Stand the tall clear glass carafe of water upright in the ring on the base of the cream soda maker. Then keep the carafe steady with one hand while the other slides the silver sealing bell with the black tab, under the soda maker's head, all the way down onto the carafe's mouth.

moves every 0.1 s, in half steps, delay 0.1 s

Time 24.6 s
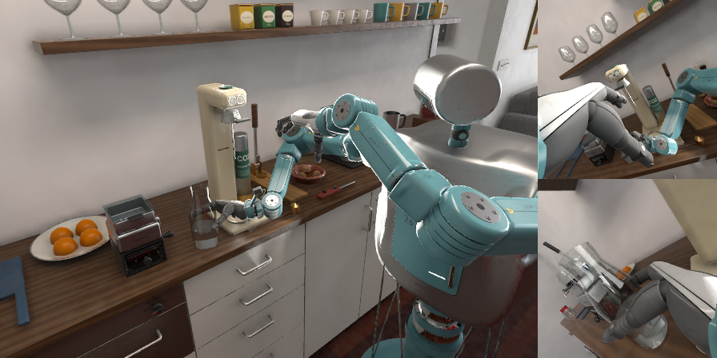C526 R444636469431511428428500569096t515490624i521602626m504603625e523597540 L517572457485586549570545444096t515512623i521394624m504394625e567571357

hold
hold
R496500498t500504501i500499500m500498500
R495500496t500507501i500498500m500495500
Ri500498500
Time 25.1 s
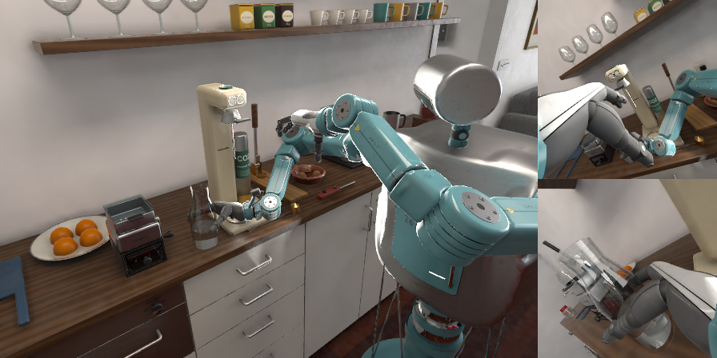C526 R443636469431511429428500570092t516493624i521599626m504601625e522597539 L517572457485586549570545444096t515512623i521394624m504394625e567571357

R499500498t499500500i500505499m500495500
Rm500495500
Rm500495500
Rm500495500
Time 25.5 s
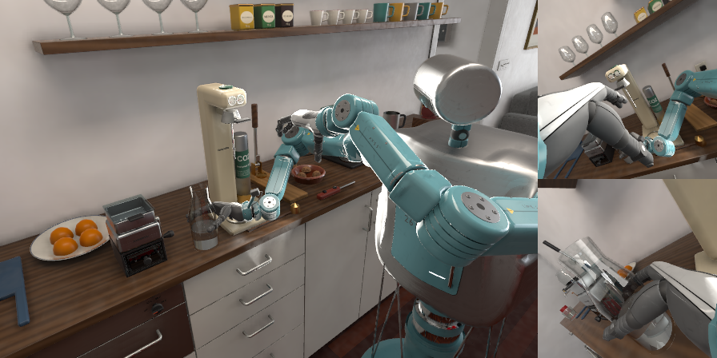C526 R443636469431511429428500570091t515493624i521601626m504596625e522597539 L517572457485586549570545444096t515512623i521394624m504394625e567571357

Rm500495500 Lt517491502i501493497m500497500
Rm500495500 Lt548461497i502480490m500484497
Rm500495500 Lt559431479i504471482m500471491
Rm500495500 Lt538411459i505469476m500462482
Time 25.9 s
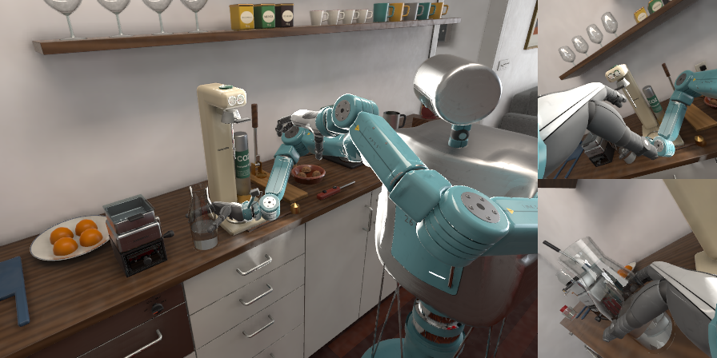C526 R443636469431511429428500570088t515493624i521601626m504590625e522597539 L517572457485586549570545444094t548492624i522383619m504384624e567571357

Rm500495500 Lt500419455m500470481
Rt500501500m500500499 Lt482448469
Rt500505501i500499500m500499500 Lm500493492
Lt488492498i500496495
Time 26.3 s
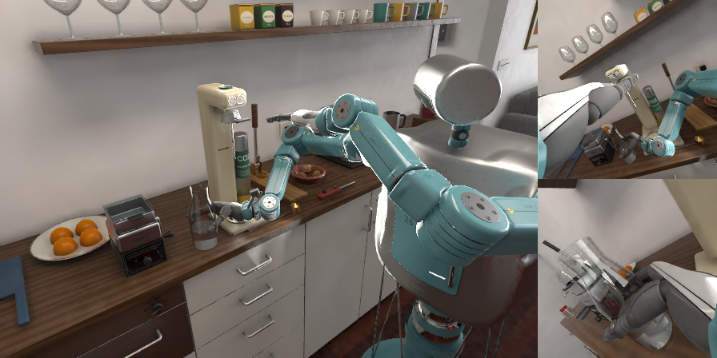C526 R443636469431511429428500570087t515493624i521601626m504588625e522597539 L517572457485586549570545444032t565402576i526360601m504349605e567571357

R500498500t500509502i500497501m500497500 Lt493496499
R500486500t500521502i500491502m500492499
R502470499500502500500t501534501i500483502m500488498
R508456504498512501500i500482502m500487498
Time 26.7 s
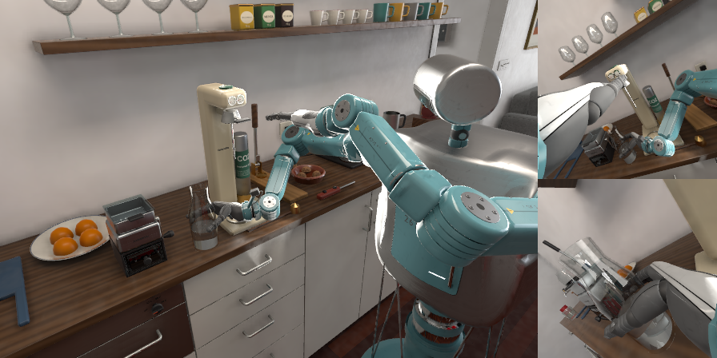C526 R443634469431511429428500570076t512501625i520595627m503587625e522596540 L517572457485586549570544444028t556396575i526359600m504347602e567571357

R517454511499522503500t506530500i500483502m501484498e498486501 Lt501500500
R526466514501530502500i500486501m501484497
R529482515500534500500
R530494516500536500500
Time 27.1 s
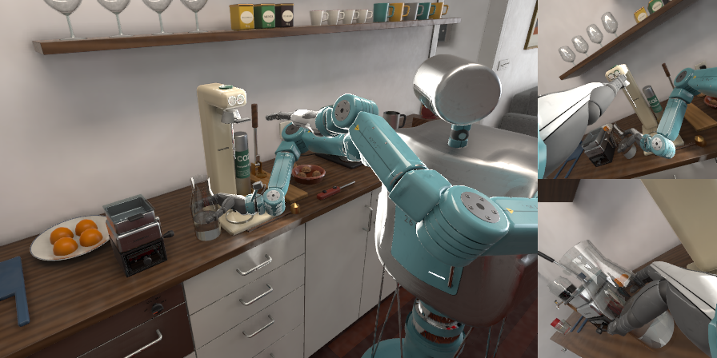C526 R447628472418511444444500583072t513503626i520593627m503587625e521596538 L517572457485586549570544444029t557397575i526359600m504347602e567570357

R530498516500538500500e481524474 Lt498499500
R529498515500538500500e488546474
R529500515500536500500e493554476
R525500517500534500500e495546477 Lt500500499
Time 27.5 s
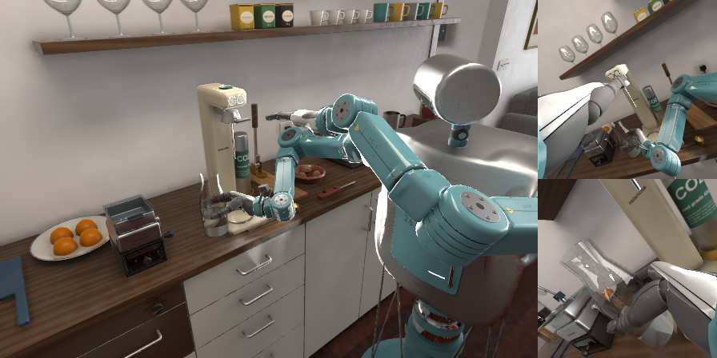C526 R453628477406511469468500595072t514503626i520592627m503588625e518604533 L517572457485586549570544444028t556396575i526359600m504347602e567571357

R520498513501528502500e495536477 Lt501500500
R513498508501516502500 Lt501500500
R506498501500506500500 Lt500500501
R502496499 Lt499500500
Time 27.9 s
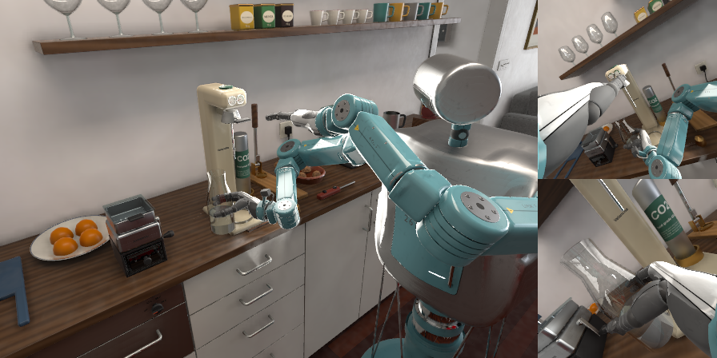C526 R455629479402511482481500598072t514503626i520592627m503588625e517609530 L517572457485586549570544444028t557396574i526359600m504347602e567570357

hold
hold
hold
R505496511 L497498509506500498500
